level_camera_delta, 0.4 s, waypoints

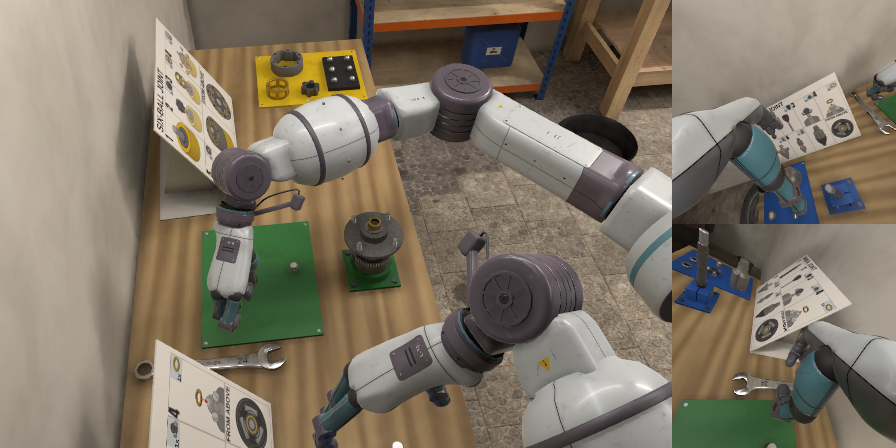R -164 945 614, 0 100 -5, -27 -5 -96, 20, tips 24 30 133, 25 87 135, 8 54 93. L 62 698 312, 0 100 0, 96 0 30, 119, tips 21 14 152, 30 -130 154, 6 -130 154. Base. Camera 1876, 1 76 66, 100 -1 0

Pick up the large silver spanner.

R448558461500453501499t500500500i500500500m500500500 L500500500500500500500 B500500500
